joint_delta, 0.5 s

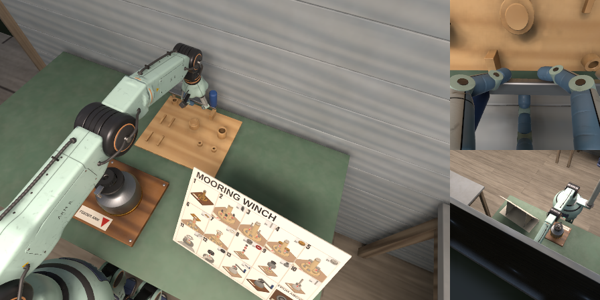R joints 2 71 28 0 63 -62, 750 -32 81, 20 -1 -98, 49 87 9, 36, tips 0 -29 145, 26 13 147, -18 9 145. Torso joints 303. Base. Camera 146 -375 867, 48 18 -86, 40 -92 4

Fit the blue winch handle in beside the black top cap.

R506350772501383494485t500503499i493501498m514493493 B500500500
